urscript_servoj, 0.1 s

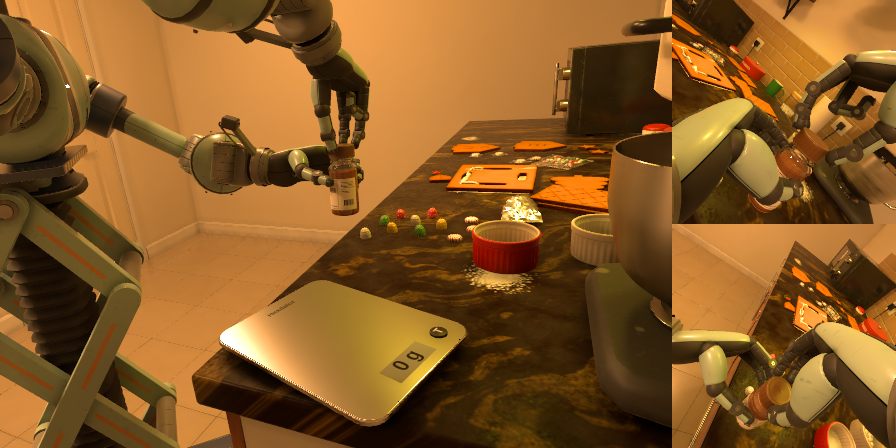R joints -35 112 37 113 107 -46 -2, 508 -311 175, 0 0 -100, 80 60 0, 35, tips 13 19 125, 26 68 126, 5 70 126, -10 43 55. L joints 56 -5 -83 92 -20 -56 153, 506 -308 122, 26 -94 -20, -97 -25 -7, 36, tips 16 -19 125, 21 -70 125, 4 -69 125, -12 -65 121. Torso joints 417. Camera 269 -941 281, 31 89 -33, 93 -36 -9
servoj([-0.6037, 1.9485, 0.6531, 1.9793, 1.8681, -0.8063, -0.0307]) # right
rq_move(163) # right
set_thumb([0.013, 0.019, 0.125]) # right
set_index([0.026, 0.068, 0.126]) # right
set_middle([0.005, 0.070, 0.126]) # right
set_ring([-0.010, 0.043, 0.055]) # right
servoj([0.9758, -0.0896, -1.4469, 1.5992, -0.3472, -0.9830, 2.6772]) # left
rq_move(161) # left
set_thumb([0.016, -0.019, 0.125]) # left
set_index([0.021, -0.070, 0.125]) # left
set_middle([0.004, -0.069, 0.125]) # left
set_ring([-0.012, -0.065, 0.121]) # left
set_torso([0.417])

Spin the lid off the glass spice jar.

servoj([-0.5043, 1.9975, 0.5434, 2.0654, 1.6284, -0.7821, 0.4340]) # right
rq_move(156) # right
set_thumb([0.013, 0.018, 0.124]) # right
set_index([0.025, 0.071, 0.126]) # right
set_middle([0.005, 0.073, 0.126]) # right
set_ring([-0.010, 0.043, 0.056]) # right
servoj([0.9753, -0.0886, -1.4459, 1.6003, -0.3499, -0.9826, 2.6785]) # left
rq_move(201) # left
set_thumb([0.016, -0.062, 0.108]) # left
set_index([0.020, -0.046, 0.117]) # left
set_middle([0.005, -0.055, 0.121]) # left
set_ring([-0.013, -0.060, 0.120]) # left
